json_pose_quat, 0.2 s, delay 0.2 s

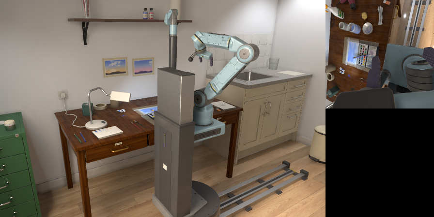R 136 121 490, 48 38 -79, 35 -91 -22, 72. Base. Camera -977 -1189 731, 49 81 -33, 85 -52 1
{"arm": {"position": [0.136, 0.121, 0.490], "rotation": [0.161, -0.936, -0.139, -0.281], "gripper": 0.072}, "base": [0.000, 0.000, 0.000]}

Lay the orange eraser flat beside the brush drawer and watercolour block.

{"arm": {"position": [0.233, 0.156, 0.460], "rotation": [-0.023, -0.914, -0.110, -0.390], "gripper": 0.057}}
